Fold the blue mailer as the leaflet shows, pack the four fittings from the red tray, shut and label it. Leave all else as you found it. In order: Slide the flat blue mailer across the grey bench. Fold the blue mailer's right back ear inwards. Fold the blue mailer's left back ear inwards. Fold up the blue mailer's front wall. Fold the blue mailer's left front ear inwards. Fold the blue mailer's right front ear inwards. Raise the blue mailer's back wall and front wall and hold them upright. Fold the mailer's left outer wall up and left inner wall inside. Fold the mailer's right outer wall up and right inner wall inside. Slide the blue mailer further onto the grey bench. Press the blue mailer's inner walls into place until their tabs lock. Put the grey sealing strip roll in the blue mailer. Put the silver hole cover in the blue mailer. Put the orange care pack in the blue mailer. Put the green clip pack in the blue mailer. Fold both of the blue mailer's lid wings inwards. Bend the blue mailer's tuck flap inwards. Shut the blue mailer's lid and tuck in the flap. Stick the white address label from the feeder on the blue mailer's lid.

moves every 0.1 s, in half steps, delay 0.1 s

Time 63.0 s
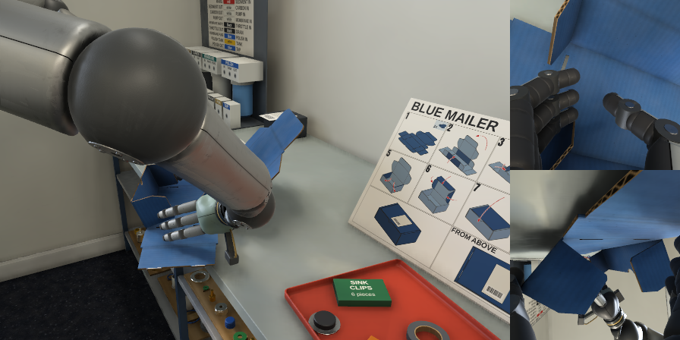C522 R475600439458550576413500451126t500417640i523582642m500583641r477582642e479515328 L459598489554584500534479408018t500514639i523478645m500478644r477478644e367509539

L496508500513492505500t500513507i500496503m500495503
L494508503511492506500t500513506i500496502m500497502r500497502
Rt500499499 L494508503512492506500t500503502i500501500m500500501
L495508502512492506500t500501501i500501500m500501500r500501500
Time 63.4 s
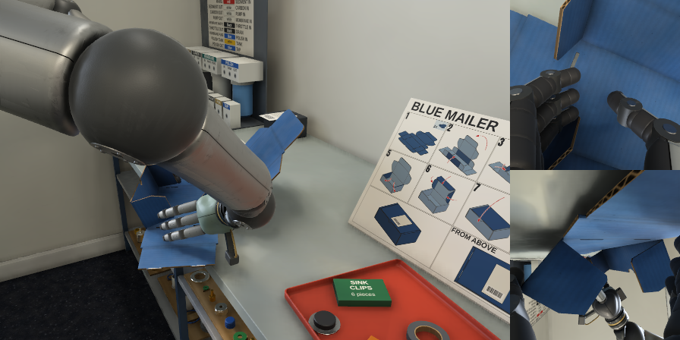C522 R475600439458550576413500451126t500417640i523582642m500583641r477582642e479515328 L459600490549586512540490409029t500523645i523477647m500477647r477476647e376509536

L496508500511494506500t500496499i500503499m500502499r500502499
L495506502510494503500t500487496i500507498m500507498r500506498
L495504502509496500500t500481492i500511497m500510497r500510497
L495504502508496497500t500480491i500511497m500511497r500511497
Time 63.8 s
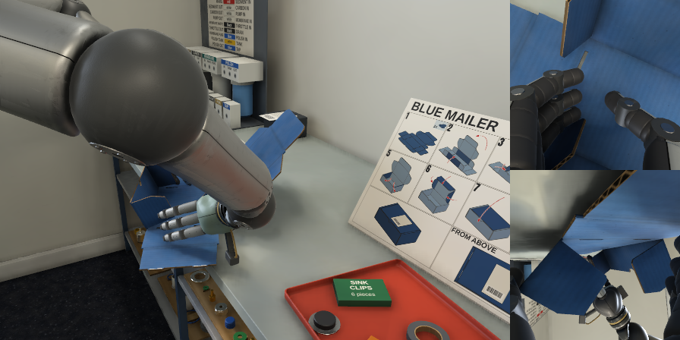C522 R476600439458550576413500451126t500416640i523582642m500583641r477582642e479515328 L458602490546586521545498411018t500516643i523482645m500481645r477480645e384510532

L495504502506496497500t500481491i500511497m500511497r500511497
L496502503506498497500t500489495i500508498r500508498
L496502503506498497500t500492497i500507498m500507498r500507498
L496502500503500495500t500498501i500502500m500506499r500503500
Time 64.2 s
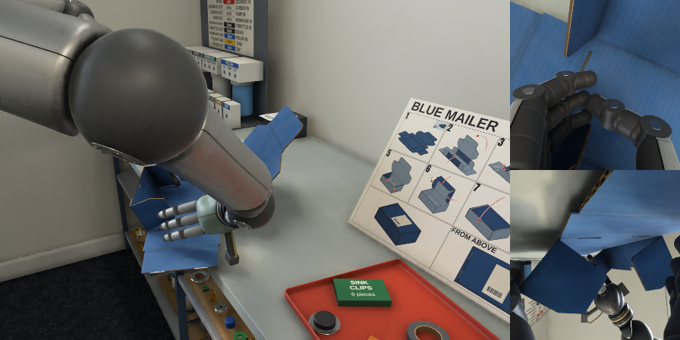C522 R475600439458550576413500451126t500416640i523582642m500583641r477582642e479515328 L457603491547584527547502412000t500500636i523493642m500488644r477492642e386511531

L496502500501502494500t500503504i500498502m500503500r500498502
L496500500501502494500t500508505i500494503m500501501r500494503
L497498501499502493500t500510506i500494504m500499502r500494504
Rt500500501 L497498501i500496502
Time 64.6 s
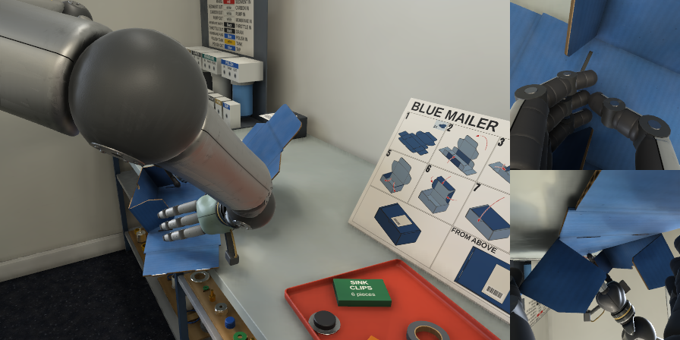C522 R475600439458550576413500451126t500416640i523582642m500583641r477582642e479515328 L457604491551582527546501411000t500504640i523492644m500488645r477490644e384512532

Lt500498500i500502500m500504499r500502500
Lt500484492i500510496m500511496r500510496
Lt500477486i500514494m500515494r500514494
Rt500501500 Lt500481489
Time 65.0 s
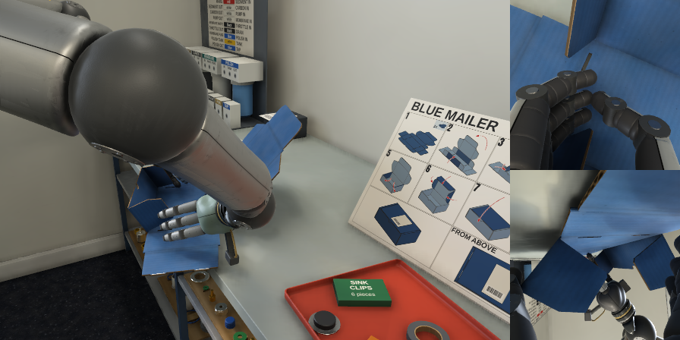C522 R475600439458550576413500451126t500415640i523582642m500583641r477582642e479515328 L457604491552581526545500411000t500503641i523495644m500490645r477493644e382512532

Lt500490494i500503499m500510496r500504499
Lt500498499i500497503m500507498r500497503
Lt500504501i500493504m500504499r500493504
Lt500509503i500491504m500501500r500491504
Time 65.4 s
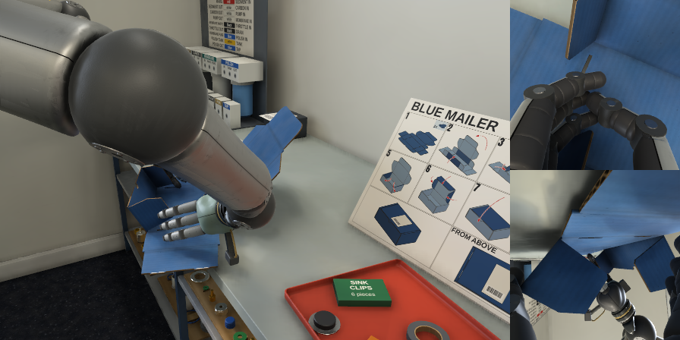C522 R475600439458550576413500451126t500416640i523582642m500583641r477582642e479515328 L457603491552581526545500411000t500501640i523500643m500488646r477498643e382512532

L498500499t500507503
Lt500503501i500497501m500502500r500498501
L498500499t500490495i500505498m500508497r500506498
Lt500480488i500511495m500513495r500512495
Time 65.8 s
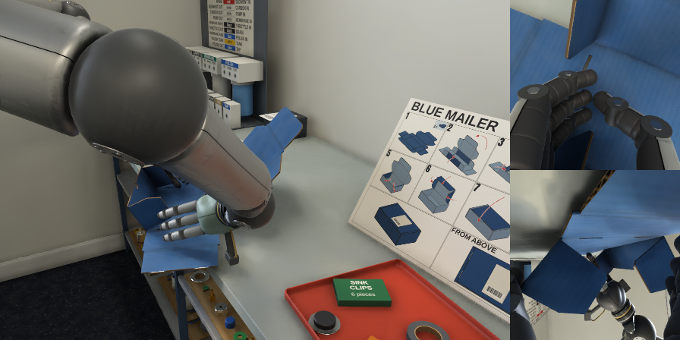C522 R475600439458550576413500451126t500416640i523582642m500583641r477582642e479515328 L457604491552581526545500411000t500507642i523493645m500490646r477492646e382512532

Lt500478487i500512494m500513494r500512494
Lt500486492i500506498m500511496r500505498
Rt500500499 Lt500495497i500498501m500509497r500498501
Lt500501500i500494504m500506498r500493504
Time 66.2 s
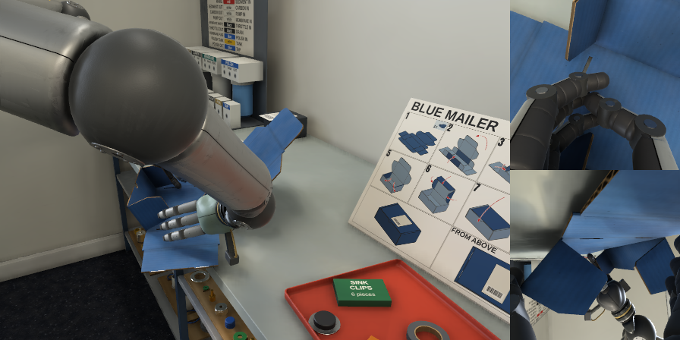C522 R475600439458550576413500451126t500416640i523582642m500583641r477582642e479515328 L457604491552581526545500411000t500499639i523504641m500488647r477502641e382512532

R497498496 Lt500507503i500491504m500503499r500491504
L496498500t500509504i500492504m500501500r500492504
Rt500499500 Lt500507503r500495502
Lt500502501i500498501m500502500r500498501
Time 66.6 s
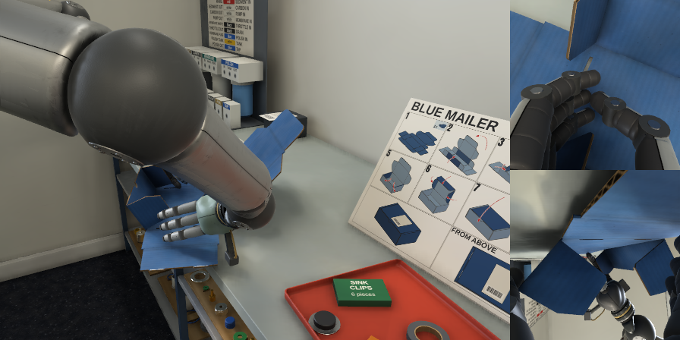C522 R475600439458550576413500451126t500416639i523582642m500583641r477582642e479515328 L457604491552581526545500411000t500505642i523495645m500489647r477493646e382512532

Rt500499500 L498498499t500489494i500506497m500508497r500506497
Rt500497498i500502498m500502498r500503498 Lt500482490i500510495m500512495r500510495
R495498502498502499500t500494497i500505497m500504497r500505497 L500498487494500511500t500488494i500505497m500507497r500505497
R488502505496504498500t500497498i500502499m500502499r500502499 L500498473486500527500t500505500i500492501m500498499r500493501
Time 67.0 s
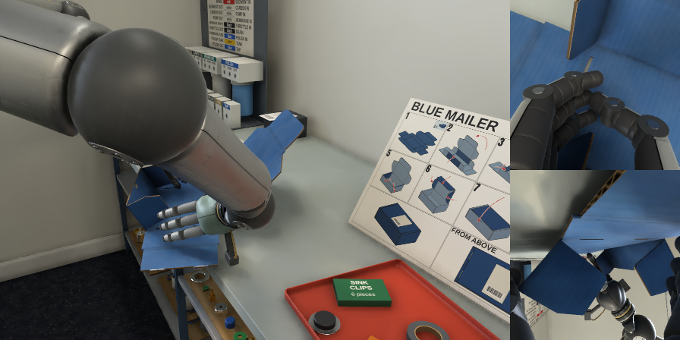C522 R475600439458550576413500451126t500415639i523583641m500583641r477583641e479515328 L457604491551582526545500411000t500501640i523500643m500490646r477499643e382512533

R487504504497506496500t500494496i500504497m500504497r500504497 L500498466482498534500t500518504i500483504m500492500r500484504
R487504504497506496500t500499499i500499501m500499501r500499501 L500498466483498536500t500520504i500483504m500491501r500484504
R486504506496506495500t500496497i500502498m500502498r500503498 L498502470486500531500m500493501
R486504506496506495500t500498498i500501499m500501499r500501499 L499510477488500523500t500508502
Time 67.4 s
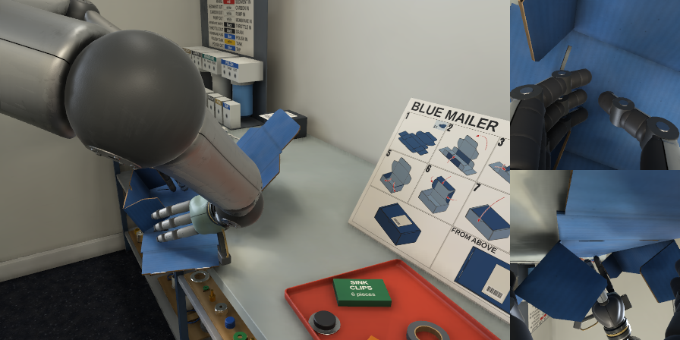C522 R473601440462553576411501455126t500410636i523586639m500586639r477586639e478515327 L457604484529594515546500411015t500515643i523485646m500483647r477485646e391510528

R484504505496506495500t500495495i500505496m500505496r500505496 L496520487494500512500
R486504506496506495500t500497498i500502499m500502499r500501499 L495526493
R486504506496504498500t500494495i500504497m500504497r500504497 L496520498
R485502508497504496500m500503498 L495514497t500499501m500501500r500500501
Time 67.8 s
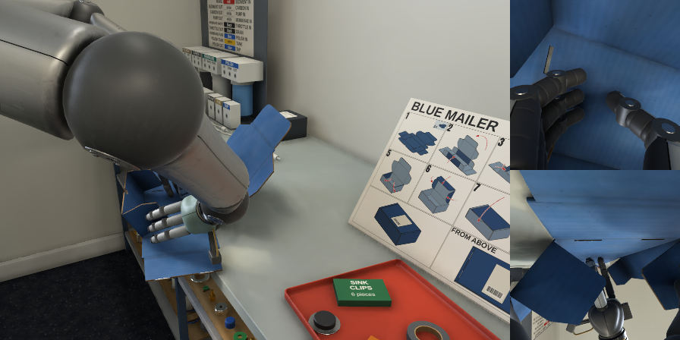C522 R470603441467556576409502459126t500407633i523589637m500589637r477589637e478515327 L456608481521597512545501411022t500521644i523482646m500481647r477482646e395512524

R486504509496506495500t500493493i500507496m500507496r500507496
R487504507496506495500t500490490i500510494m500509494r500509494
R480504508498506495500t500489489i500510494m500510494r500510494 Lr500499502
R473504509499506493500t500491490r500509494
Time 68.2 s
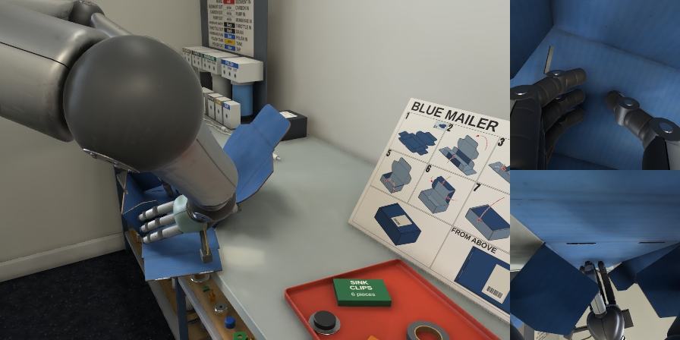C522 R467604443472559576407503463126t500399626i523598632m500597632r477597632e478516328 L456608481521597512545501411020t500520645i523482646m500482647r477483645e396512524

R462506512503508490500t500493492r500507495 Lr500499503
R453506516508512488500t500495495i500499500m500499501r500501500
R459504524514520491500t500498499i500495503m500494504r500493505
R471500530515526497500t500505505i500497502m500497503r500494505
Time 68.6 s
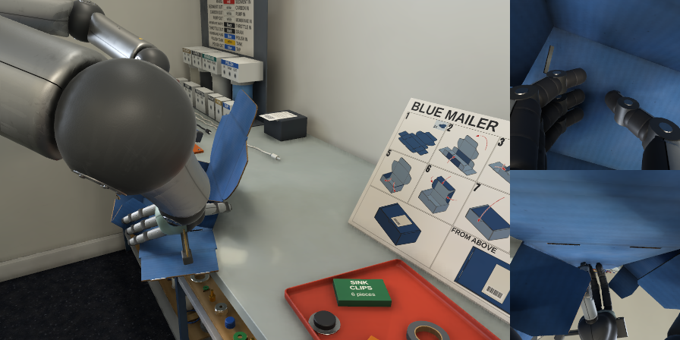C522 R461606445483557580405511472126t500397624i523601630m500603628r477605627e477520326 L456607481520597512545502411020t500520645i523482646m500482647r477481646e396512524

R489494526511522501500t500516511i500494505m500491507r500490507
R505486516505512507500t500525516i500490508m500485511r500489508 Lr500506501
R509482509502506510500t500524514r500490507 Lr500508501
R508482506503504508500t500516510i500488508m500491506r500492505 Lr500509500
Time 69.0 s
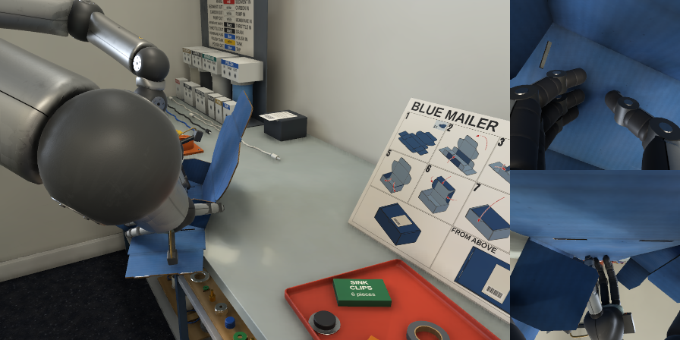C522 R460604447491552585402508484126t500409633i523597633m500596634r477593636e474525324 L456607481520597513545502411020t500520645i523482646m500482647r477476648e396511524

R506480505503504511500i500491505m500494503e504488500 Lr500510500
R505482503502502510500t500507504i500493502m500494502r500495501e504486500 Lr500511499
R504486502501500507500t500500501i500500499m500498500r500500499 Lr500511499
Rt500488494i500508495m500507496r500508495 Lr500511499
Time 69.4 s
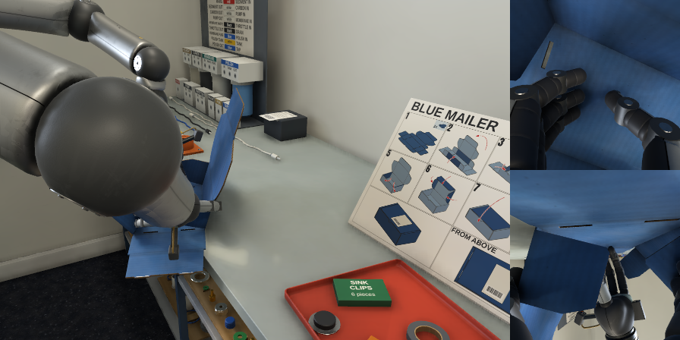C522 R462600447489550586401500487126t500420640i523586639m500586639r477586639e475523323 L456607482520597513545503411020t500520645i523482646m500482647r477478648e396511524

R497496501t500480487i500514491m500514492r500515491 Lr500511499
Rt500481486i500513492m500513492r500513492 Lr500512499
Rt500484487r500508494 Lr500512498
Rt500488489 Lr500513498
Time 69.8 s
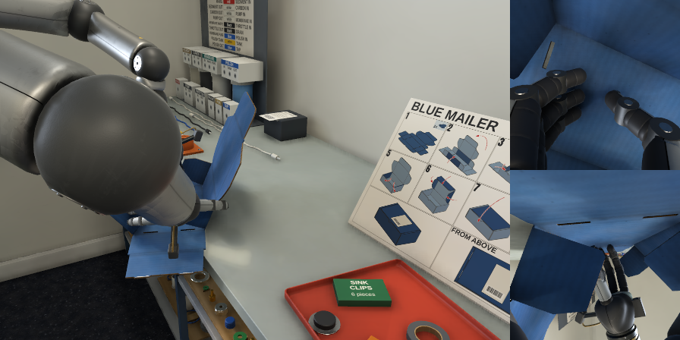C522 R461600447488550586401499487126t500403630i523599631m500599631r477599631e475522323 L456607482520597513545503411020t500520645i523482646m500482647r477480647e396511524

Rt500491492
Rt500497497r500499500
Rt500504504i500496503m500496503r500495503 Lr500505500
Rt500509508i500492505m500492505r500492505 Lr500502501
